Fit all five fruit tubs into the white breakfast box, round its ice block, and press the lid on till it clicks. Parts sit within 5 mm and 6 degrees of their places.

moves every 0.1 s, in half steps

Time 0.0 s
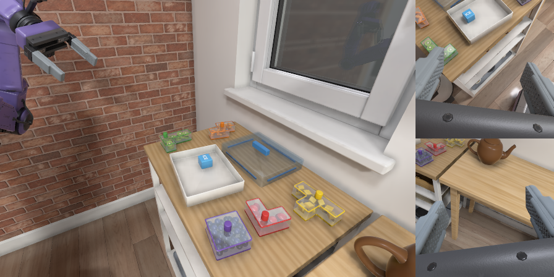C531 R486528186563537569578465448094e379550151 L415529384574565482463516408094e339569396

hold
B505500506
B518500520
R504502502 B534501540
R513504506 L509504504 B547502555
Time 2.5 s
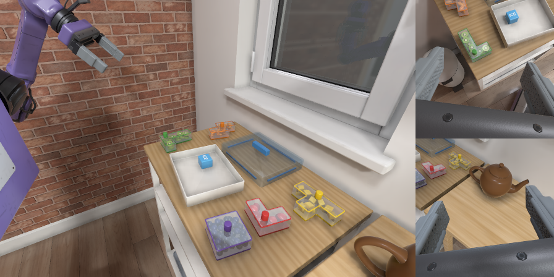C531 R530528221546537581587464467094e434550164 L430530409570572501490512401094e341559400

L646562574493478523500e535396569
L659594567493476523500e556398568
L657620552495478524500e569408563
L643640536496482522500e578426554
L616642521499486520500e579444543
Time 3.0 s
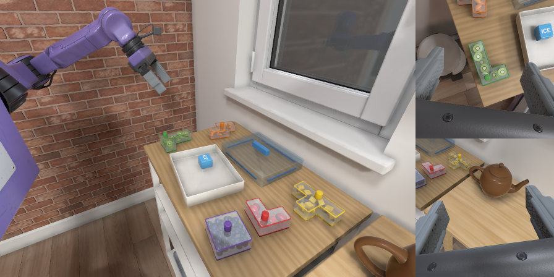C531 R531528221546537581587465467094e434550164 L464554421553584507504506400094e353538415

L587628509499488515500
L557596501500492509500
L530558499500496504500
L512524499
hold
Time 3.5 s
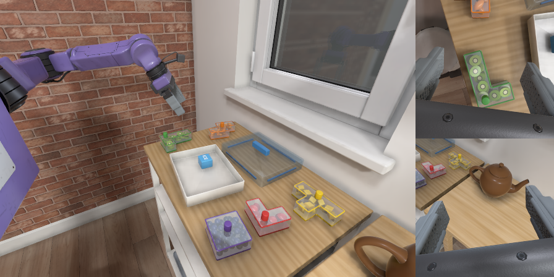C531 R531528221546537581587465467094e434550164 L474570421547588509508506400094e364532420

hold
hold
L501500503
L506498514504492502500
L519496538507480504500
L536490567512466503500
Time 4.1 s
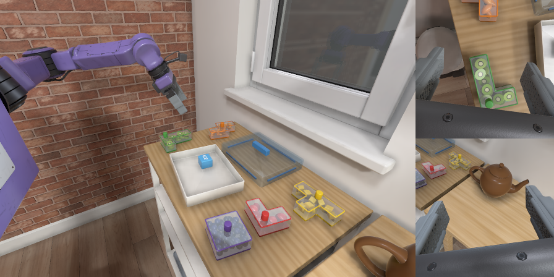C531 R530528221546537581587464467094e434550164 L476570425546588514515509401094e366531420

Re500498500 L555486592513450502500e575480515
L573484605514438498500e599482515
L589488604514428494500e619496512
L599494593513420486500e632506502
L602510574510416480500e639524493
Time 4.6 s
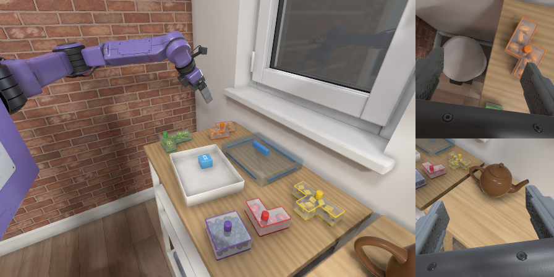C531 R531528221546537581587464467094e434550164 L494567447534584543561516422094e388528423

Re500500500 L596530554505416476500e635542479
L583552534501420476500e622558469
L563568517498426477500e607562463
L542576505498436481500e583558463
L525570499497448488500e564550465
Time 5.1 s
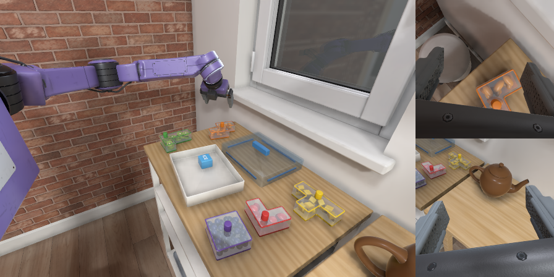C531 R531528221546537581587465467094e434550164 L509580453517580558595503469094e415539416

L513552495499466493500
L506528496500482496500
hold
hold
hold
hold
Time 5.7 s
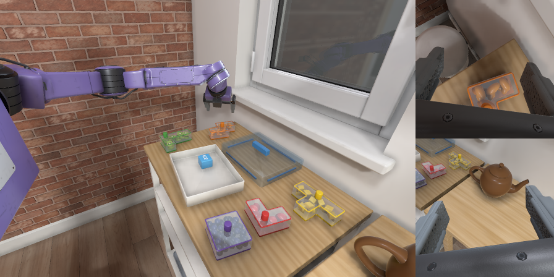C531 R531528221546537581587465467094e434550164 L510585452512580559598500480094e420544413

L503506475500508500460
L506510452497516501460
L508512437497522501462
L508512444497522501500
L507512459498522499500
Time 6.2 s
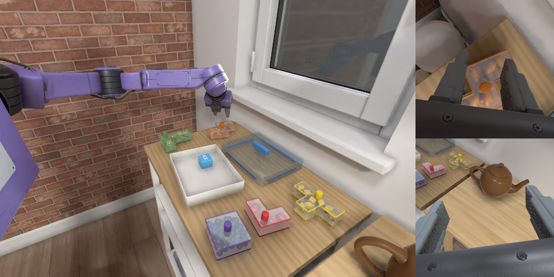C531 R531528221546537581587465467094e434550164 L512587443518580557595500469042e417545414

L505516471497520501500
L503528486497514501500
L501540494
L501538498500502500500
L502528501
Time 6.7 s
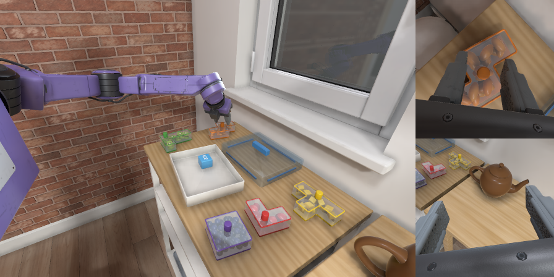C531 R531528221546537581587465467094e434550164 L512594439523581554592500460042e415547414

L500514500
hold
hold
L499500502500500500460
L499500502500500500460
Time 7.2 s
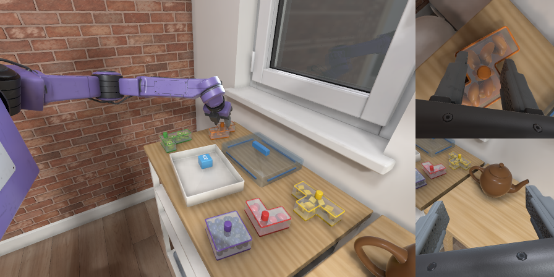C531 R531528221546537581587465467094e434550164 L512595439523581554592500460028e415548414

L500498500500500500472
L500498500
hold
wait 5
L500478500
L501456498e496490503
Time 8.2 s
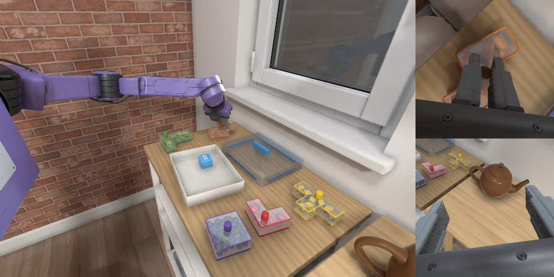C531 R531528221546537581587465467094e434550164 L512594440523581554592500460015e415548414

L500428496500506500500
L500416491500514500500
L499422479500524500500
L497438465500532500500
L494462448500538500500
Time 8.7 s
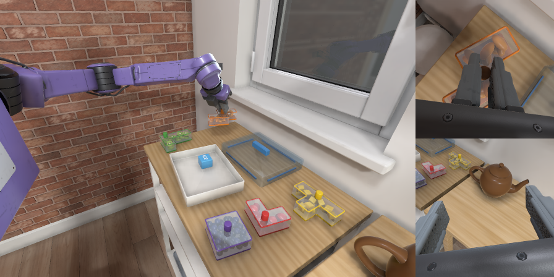C531 R531528221546537581587465467094e434550164 L512578435532581549584500446015e412542417

L493478437500542500500
L494490426500544500500
L492494420500544500500
L492496420500544500500
L490498420500542500500e475508506
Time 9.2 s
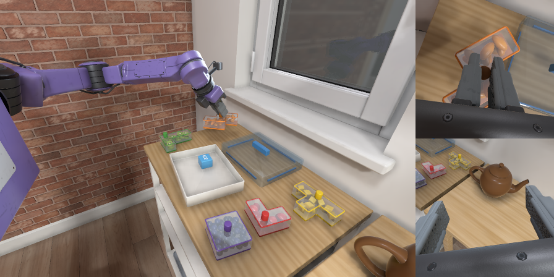C531 R531528221546537581587465467094e434550164 L510576418546581536561500421015e405542419

L490498420500542500500
L489498419500542500500
L489500419500544500500
L489500417500544500500
L489502419500544500500
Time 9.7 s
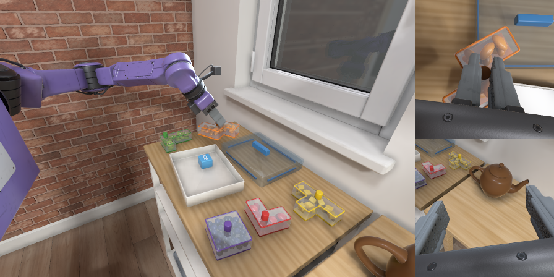C531 R531528221546537581587465467094e434550164 L508576400556581519532501405015e400543420

L489502419499544502500
L487504418499544502500
L487502418498544499500
L487504418498544499500e499512497
L486504420498542499500
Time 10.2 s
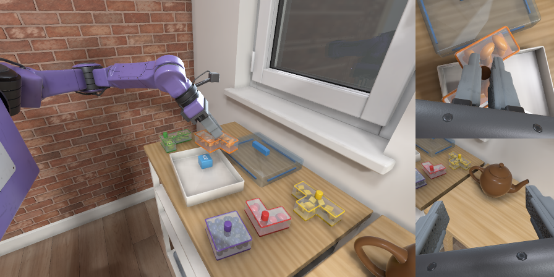C531 R531528221546537581587465467094e434550164 L505576382559581499498500400015e399543421

L486506424500544500500
L489506432500542500500
L490508448500536500500
L493508463500526500500
L495504482500516500500
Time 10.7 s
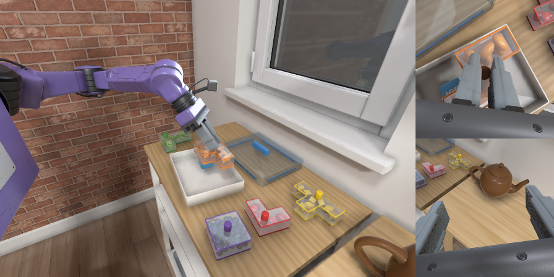C531 R531528221546537581587465467094e434550164 L503578369556581483471500404015e399545420

L499500493
hold
hold
L500500500
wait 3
L500502500
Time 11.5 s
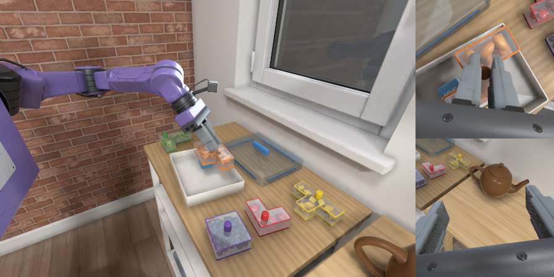C531 R531528221546537581587465467094e434550164 L503578368556581482469500405015e400545420

hold
hold
hold
L518504486
L535508475500498500500
L537516474
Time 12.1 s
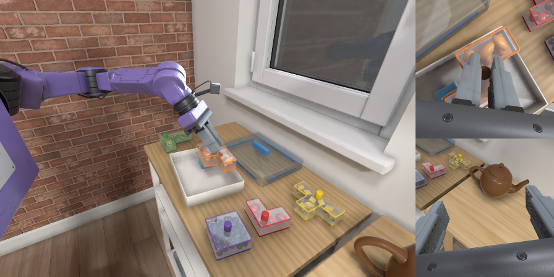C531 R530528221546537581587464467094e434550164 L505579367556581482470500405015e403546419

L523522485
L510524494
L501524498
L498528499
L498530499
